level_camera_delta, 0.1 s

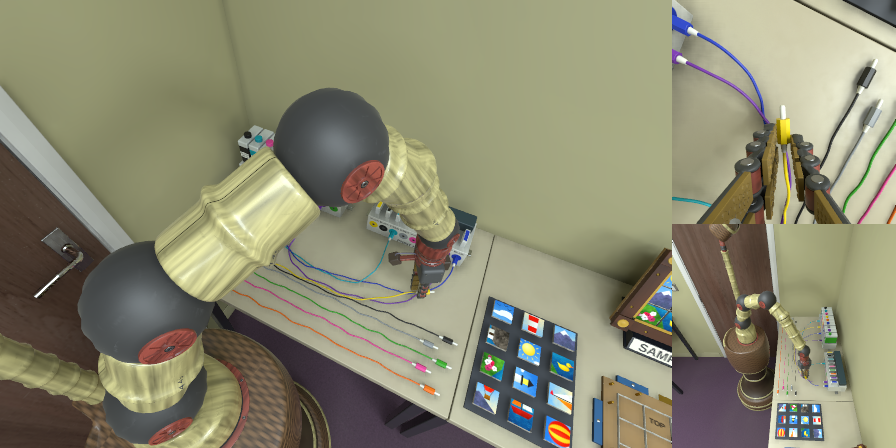R 247 808 387, 10 99 -1, 2 -1 -100, 13. Base. Camera 1708, 2 80 60, 100 -2 0

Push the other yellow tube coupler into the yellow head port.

R479499529500481501487 B500500500
